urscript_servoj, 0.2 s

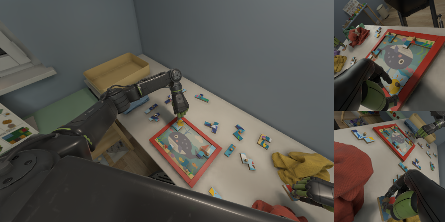R joints 95 119 -116 109 120 -67 -94, 194 -461 84, 1 0 -100, 34 94 0, 1, tips 15 35 124, 16 58 125, 7 43 72, -9 40 64, -21 39 58. L joints 64 15 -69 62 99 -97 -101, 454 44 69, -2 -2 -100, 83 56 -3, 15, tips 15 -26 124, 15 -68 126, 7 -44 74, -10 -41 66, -21 -39 59. Torso joints 407. Base. Camera 92 14 606, 57 14 -81, 24 -97 0
servoj([1.6589, 2.0841, -2.0313, 1.9036, 2.0913, -1.1646, -1.6345]) # right
rq_move(252) # right
set_thumb([0.015, 0.035, 0.124]) # right
set_index([0.016, 0.058, 0.125]) # right
set_middle([0.007, 0.043, 0.072]) # right
set_ring([-0.009, 0.040, 0.064]) # right
set_little([-0.021, 0.039, 0.058]) # right
servoj([1.1176, 0.2572, -1.2081, 1.0752, 1.7363, -1.6975, -1.7695]) # left
rq_move(216) # left
set_thumb([0.015, -0.026, 0.124]) # left
set_index([0.015, -0.068, 0.126]) # left
set_middle([0.007, -0.044, 0.074]) # left
set_ring([-0.010, -0.041, 0.066]) # left
set_little([-0.021, -0.039, 0.059]) # left
set_torso([0.407])
set_base([0.000, 0.000, 0.0000])

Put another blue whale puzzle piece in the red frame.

servoj([1.6720, 2.0866, -1.9350, 1.9475, 2.0900, -1.2744, -1.5913]) # right
rq_move(255) # right
set_thumb([0.015, 0.037, 0.124]) # right
set_index([0.016, 0.055, 0.125]) # right
set_middle([0.007, 0.043, 0.071]) # right
set_ring([-0.010, 0.041, 0.062]) # right
set_little([-0.022, 0.039, 0.056]) # right
servoj([1.0966, 0.3379, -1.1801, 1.1259, 1.7509, -1.5493, -1.5673]) # left
set_middle([0.006, -0.044, 0.074]) # left
set_ring([-0.010, -0.041, 0.065]) # left
set_base([0.000, 0.000, 0.0001])
